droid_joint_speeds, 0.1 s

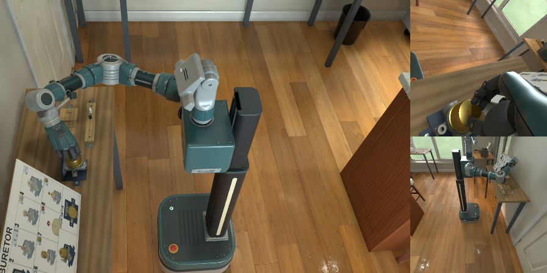R joints 88 27 -72 80 121 -93 -68, 505 8 982, 0 2 -100, -59 80 2, 19, tips 15 30 124, 24 64 125, 6 63 125, -10 40 66, -21 39 60. Torso joints 592. Base. Camera 217 815 2193, -13 -58 -81, -99 9 9

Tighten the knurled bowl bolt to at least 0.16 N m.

[0.06, -0.10, -0.14, -0.15, 0.09, -0.17, -0.37, 0.83, 0.000, 0.062, -0.009, 0.000, -0.028, 0.001, 0.000, -0.027, 0.001, 0.000, 0.010, -0.011, 0.002, -0.001, -0.010, 0.019, 0.000, 0.000, 0.00]
